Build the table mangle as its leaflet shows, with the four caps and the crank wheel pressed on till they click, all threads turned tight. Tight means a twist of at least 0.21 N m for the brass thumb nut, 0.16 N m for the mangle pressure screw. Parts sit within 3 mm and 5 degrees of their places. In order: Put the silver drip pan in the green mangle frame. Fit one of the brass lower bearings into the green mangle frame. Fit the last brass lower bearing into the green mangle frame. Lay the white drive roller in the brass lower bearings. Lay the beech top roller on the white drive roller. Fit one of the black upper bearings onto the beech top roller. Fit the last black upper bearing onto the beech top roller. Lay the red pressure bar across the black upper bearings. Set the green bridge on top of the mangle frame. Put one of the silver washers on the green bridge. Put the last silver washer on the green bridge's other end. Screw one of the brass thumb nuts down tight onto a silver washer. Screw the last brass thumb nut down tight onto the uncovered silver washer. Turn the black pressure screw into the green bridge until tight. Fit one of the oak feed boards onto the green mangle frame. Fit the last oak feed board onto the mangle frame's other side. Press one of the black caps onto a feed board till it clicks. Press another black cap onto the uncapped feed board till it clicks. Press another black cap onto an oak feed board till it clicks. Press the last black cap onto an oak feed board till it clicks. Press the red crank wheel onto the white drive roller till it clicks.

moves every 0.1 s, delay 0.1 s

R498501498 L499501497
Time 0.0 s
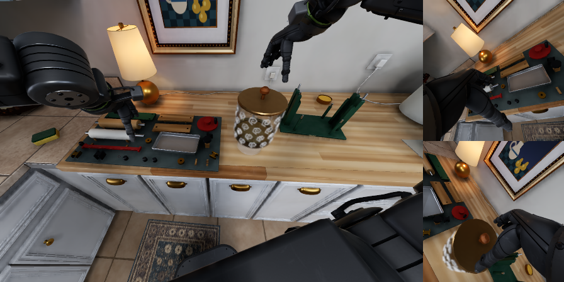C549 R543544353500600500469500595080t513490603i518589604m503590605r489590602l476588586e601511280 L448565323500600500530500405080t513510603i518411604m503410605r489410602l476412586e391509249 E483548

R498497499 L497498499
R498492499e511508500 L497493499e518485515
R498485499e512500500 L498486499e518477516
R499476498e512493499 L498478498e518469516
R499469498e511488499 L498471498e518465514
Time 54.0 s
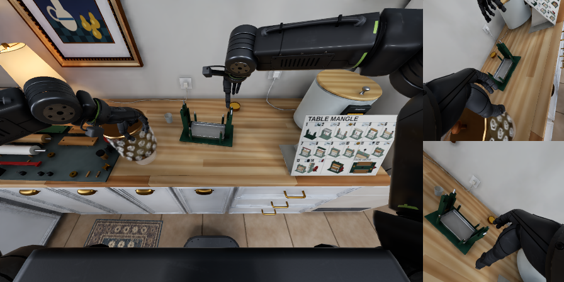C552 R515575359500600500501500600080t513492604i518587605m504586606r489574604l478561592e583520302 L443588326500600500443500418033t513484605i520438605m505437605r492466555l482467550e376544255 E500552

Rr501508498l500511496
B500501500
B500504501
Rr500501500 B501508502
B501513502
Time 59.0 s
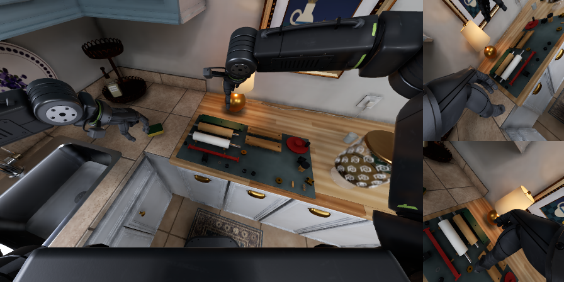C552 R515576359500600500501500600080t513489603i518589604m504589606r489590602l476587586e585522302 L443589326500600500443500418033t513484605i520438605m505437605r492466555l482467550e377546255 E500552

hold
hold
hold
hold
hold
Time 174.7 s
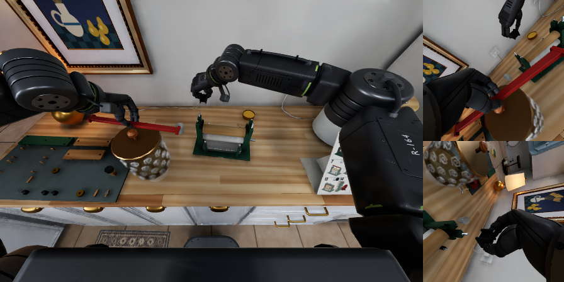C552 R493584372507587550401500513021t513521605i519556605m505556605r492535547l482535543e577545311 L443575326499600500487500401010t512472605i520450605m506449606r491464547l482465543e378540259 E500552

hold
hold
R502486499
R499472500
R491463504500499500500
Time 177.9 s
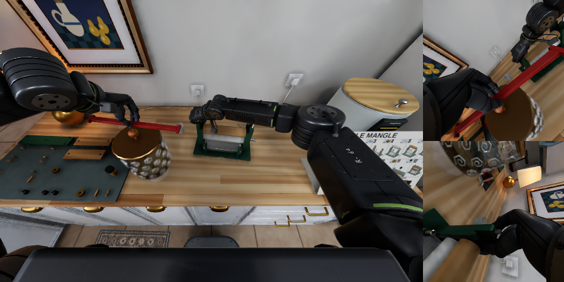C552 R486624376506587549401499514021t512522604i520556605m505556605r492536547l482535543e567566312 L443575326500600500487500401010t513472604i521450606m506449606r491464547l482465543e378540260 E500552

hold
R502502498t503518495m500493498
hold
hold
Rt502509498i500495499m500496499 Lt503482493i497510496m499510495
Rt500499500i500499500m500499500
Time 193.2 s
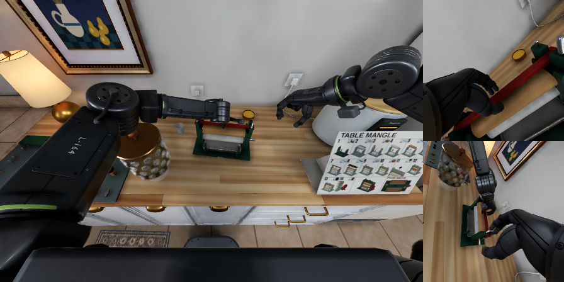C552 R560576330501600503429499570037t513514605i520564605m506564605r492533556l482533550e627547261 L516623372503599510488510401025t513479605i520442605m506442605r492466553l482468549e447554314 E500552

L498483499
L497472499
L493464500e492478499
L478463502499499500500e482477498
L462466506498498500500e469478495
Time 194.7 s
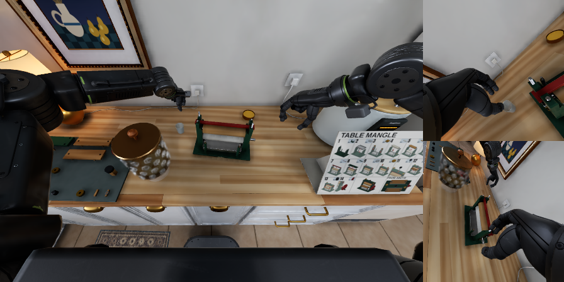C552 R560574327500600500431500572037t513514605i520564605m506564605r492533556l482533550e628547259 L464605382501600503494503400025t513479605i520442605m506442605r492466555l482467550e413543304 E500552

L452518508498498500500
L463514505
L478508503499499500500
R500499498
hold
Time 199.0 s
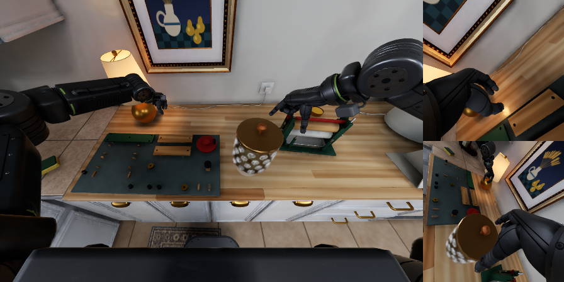C552 R554575327499600500431500572060t512490603i513589604m505536562r492533556l482533550e623547263 L440612385500600500496500400025t513479605i520442605m506442605r492466555l482467550e399549299 E500552

B496562501
B496565502
B497559500
B498552499
L513496497 B498546499
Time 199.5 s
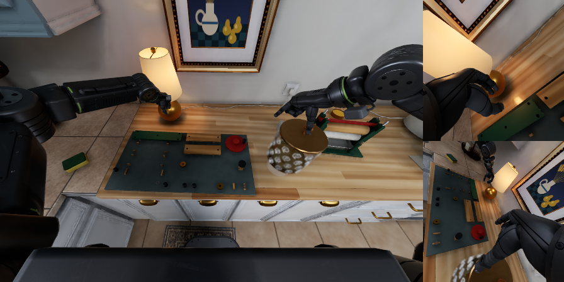C552 R561575326501600500431501572060t512490603i513589604m505536562r492533556l482533550e635549259 L448613385501600500496500400025t513479605i520442605m506442605r492466555l482467550e413550300 E500552

B497541500
B497537501
B498533501
B499529500
B499523500
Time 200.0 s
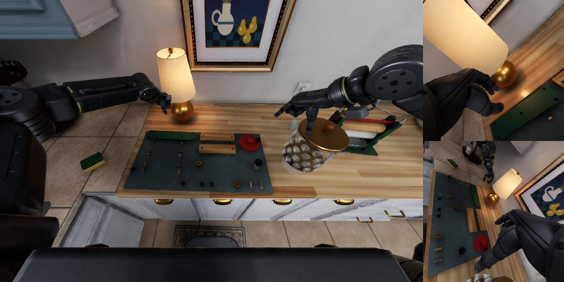C552 R561575327500600500431500572060t512490603i513589604m505536562r492533556l482533550e631549259 L447613386501600500496500400025t513479605i520442605m506442605r492466555l482467550e409549300 E500552

B499517500
B499511500
B500506500
hold
hold
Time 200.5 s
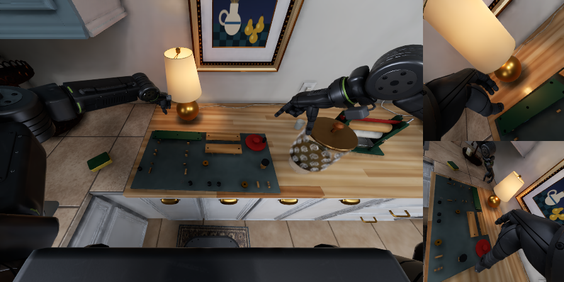C552 R560575327500600500431500572060t512490603i513589604m505536562r492533556l482533550e629549259 L447613385501600500496500400025t513479605i520442605m506442605r492466555l482467550e407549300 E500552

hold
hold
hold
L499502498t500501500m500499500
L501512499t500507500i500494500m500494500
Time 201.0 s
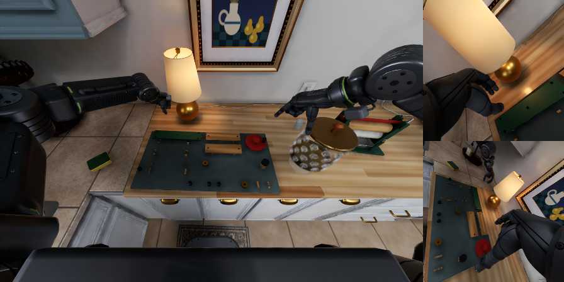C552 R560575327500600500431500572060t512490603i513589604m505536562r492533556l482533550e629549259 L447613385500600500496500400025t513479605i520442605m506442605r492466555l482467550e406549300 E500552

L502524499t500512500i500488500m500488500
L503539499t500516500i500484500m500484500
L504549499t500518500i500482500m500483500
L505555499m500488500e514526507
L505557499e517528508
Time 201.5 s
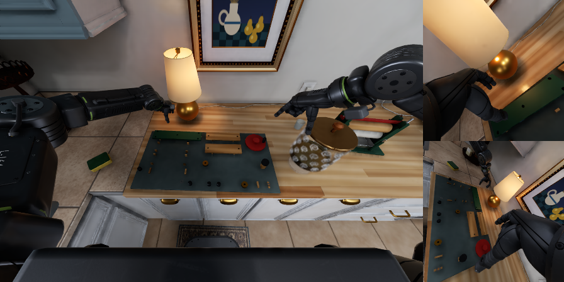C552 R560575327500600500431500572060t512490603i513589604m505536562r492533556l482533550e629549259 L448626386500600500496500400063t512498605i520422605m506423605r492466555l482467550e408555302 E500552

L505556499e518527506
L505552498
L504542499501500501500
L503532499
L501519499
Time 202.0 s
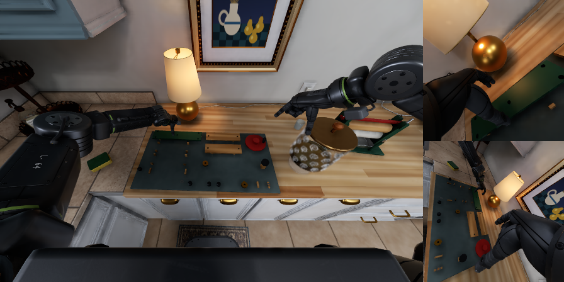C552 R560575327500600500431500572060t512490603i513589604m505536562r492533556l482533550e629549259 L450647386500600500496500400071t512503605i520418605m506419605r492466555l482467550e415567304 E500552

hold
hold
hold
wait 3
L500502499
hold
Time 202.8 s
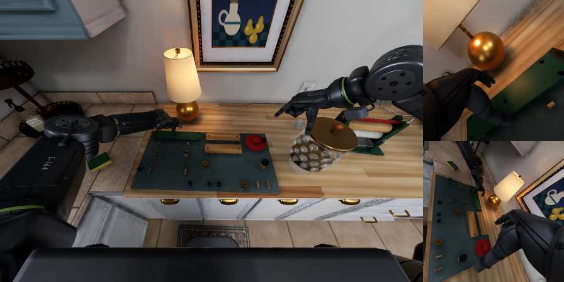C552 R560575327500600500431500572060t512490603i513589604m505536562r492533556l482533550e629549259 L450650386500600500496500400071t512503605i520418605m506419605r492466555l482467550e417570305 E500552

hold
hold
L499507499
L499514499
L499520500
L498521500500501500500
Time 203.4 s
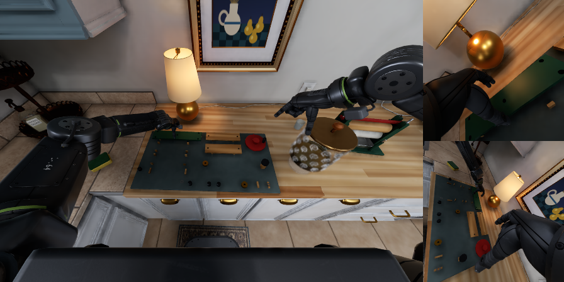C552 R560575327500600500431500572060t512490603i513589604m505536562r492533556l482533550e629549259 L450652386500600500496500400071t512503605i520418605m506419605r492466555l482467550e418572305 E500552

L498521500
L499519499
L499513499
hold
hold
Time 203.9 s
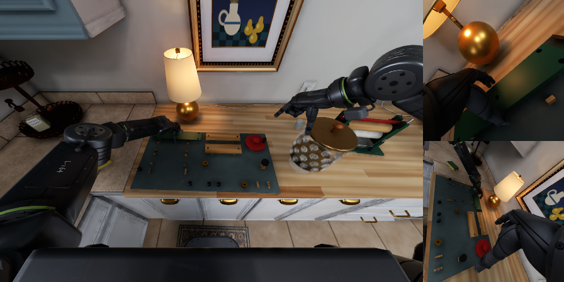C552 R560575327500600500431500572060t512490603i513589604m505536562r492533556l482533550e629549259 L450660386500600500495500400071t512503605i520418605m506419605r492466555l482467550e422578305 E500552

hold
R489510498t500507501i500498501 Lt500498500i500504500m500503500
R477520497t500510499i500493501 Lt500496500i500506500m500505500
R464531495t500513494i500489497 Lt500496500i500506500
R455538494t500513488i500488492 Lt500496500i500506500m500505500
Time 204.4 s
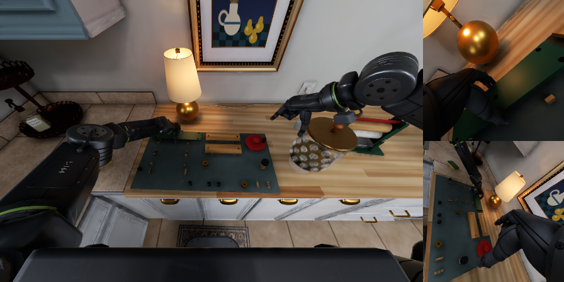C552 R556579326500600500431500572050t513498604i513584606m505536562r492533556l482533550e628549261 L450661387500600500495500400065t513500605i520423605m506422605r492466555l482467550e423578305 E500552

R450542493t500510488i500491489 Lt500496500i500506500m500505500
R448544493t501511492i500491489 Lt500496500i500506500m500505500
R448544493t501511496i501490493 Lt500496500i500501500m499500500
R448545493i501490496e474512546 Lt500497500i500502500m500502500
R448545492t500504500i501492499e468515546 Lt500489500i499506500m500506499r500500499l500500499
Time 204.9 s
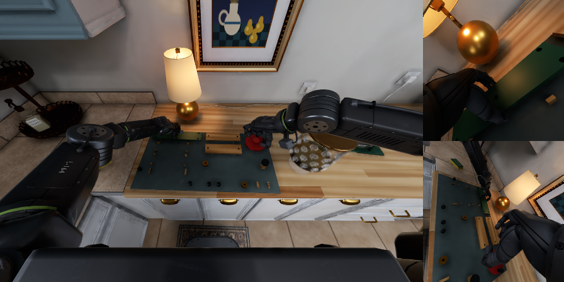C552 R536597324501600500431501572022t514516591i513565592m505536562r492533556l482533550e622552275 L450661386500600500495500400057t513497605i520426605m505426605r492466555l482467550e423578304 E500552

R448545492t500501500 Lt501481499i499511500m500510499r500500497l501500498e501496502
R448545493 Lt501479498i499513499m500511498
R448544493 Lt501479498i499514499m499512498l501499498
R448545493t500498500i500499500 Lr500500498l501500498
R448545493t500501499i500496499m500500499r500500499l500500499 Lt501478498r500500498
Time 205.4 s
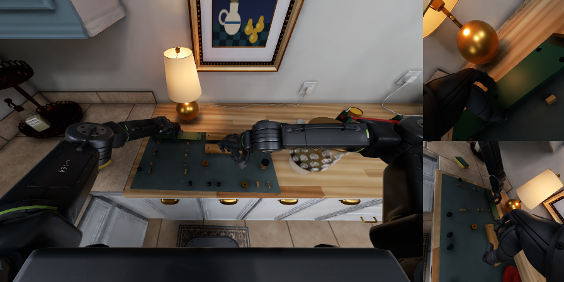C552 R514615322501600499431501572017t514518591i514559592m505536562r492533556l482533550e607560294 L450661386500600500495500400054t513495605i520428605m505427605r492466552l483467548e423577305 E500552

R448545493t500501500i500501500m500501500r500501500l500501500 Lr500500498l500500498
R449545494t500502499i500499499m500501500l500500499
R449545493t501501500i500502500m500500501l500500501e449534516 Lr500500498l500500498
R449545493t500501500e447532512
R449545494e447531508 L500498499
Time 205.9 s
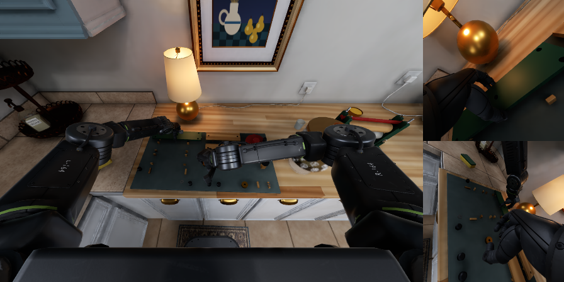C552 R493633319500600499431501572015t514519590i514558591m505537562r492534556l482533550e586576304 L450661386500600500495500400054t513495605i520428605m505428605r492466549l482467545e423577305 E500552

R449545494e447531503 L500494499r500499499l500499499
R451543494e448529499 L500488499
R454540494 L500482498
R462534495r500499500 L501479498
R472526496 L502478498i499512499r500499499l500499499
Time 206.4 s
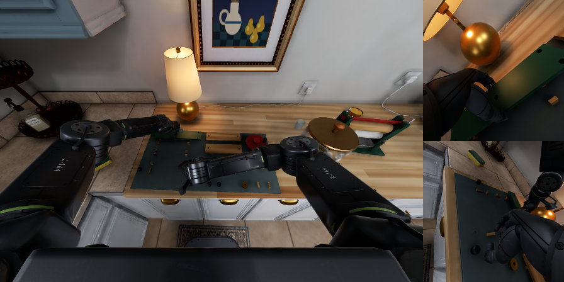C552 R472651317500600499431501572015t514520590i514559591m505537563r492534556l482533551e564589305 L450657386500600500495500400054t513495605i520428605m505428605r492466548l482466544e422575304 E500552

R484516497 L502484498
hold
hold
hold
L501498498
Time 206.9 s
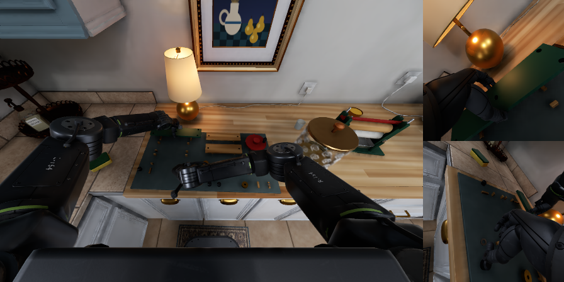C552 R466657316500600500431500572015t514520590i514559591m505537563r492533556l482533551e556594303 L450653386500600500495500400054t513495605i520428605m505428605r492465547l482465543e420572305 E500552

hold
hold
hold
R503502499 L502498497
L503498497t500478497m501510498r499499499
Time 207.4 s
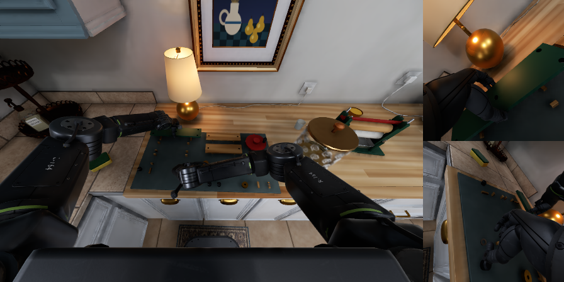C552 R466657316500600500431500572015t514520590i514559591m505537563r492533556l482533551e556594303 L450653386500600500495500400054t513495605i520428605m505428605r492465547l482465543e420572304 E500552

hold
hold
hold
hold
R501501499
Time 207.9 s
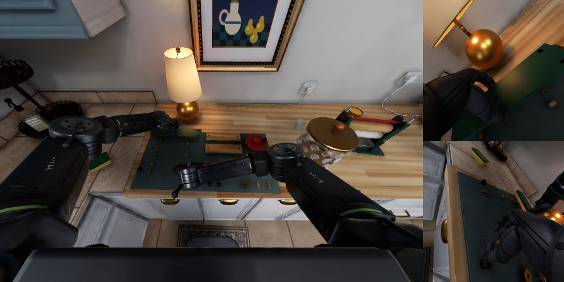C552 R467657316500600500431500572015t514520590i514559591m505537563r492533556l482533551e557594303 L451653386500600500496500400054t512495604i520428605m506428605r491464547l482465543e419572304 E500552

R501503499
R501505499
R501507499
R500507500
R500507500501500501500
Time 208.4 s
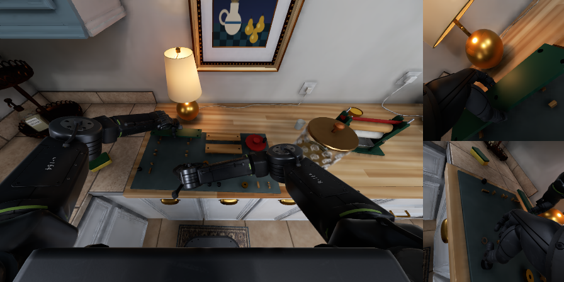C552 R467659316500600500431500572015t514520590i514559591m505537563r492533556l482533551e556595302 L451653386500600500495500400054t512495604i520428605m506428605r491464547l482465543e419572304 E500552

R500507500
R500507500
R500507500 Lt502478498
R500507500
R500507499
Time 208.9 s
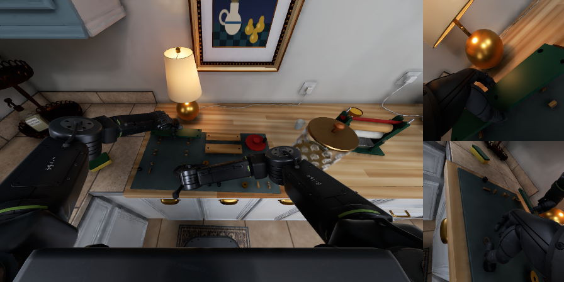C552 R466661317499600501431499572015t514520590i514559591m505537563r492533556l482533551e556596301 L451653386500600500495500400054t512495604i520428605m506428605r491464547l482465543e419572304 E500552

R501507499
R501507499
R501507499
R501507499
R501507498
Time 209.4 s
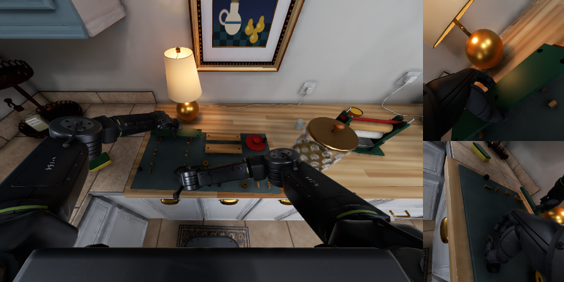C552 R466664317499600501431499572015t514520590i514559591m505537563r492533556l482533551e555598300 L451653386500600500495500400054t512495604i520428605m506428605r491464547l482465543e419572304 E500552

R501507498
R501507499e499499501
R501507499e499498501
hold
R501500499 Lt503478498m499511499
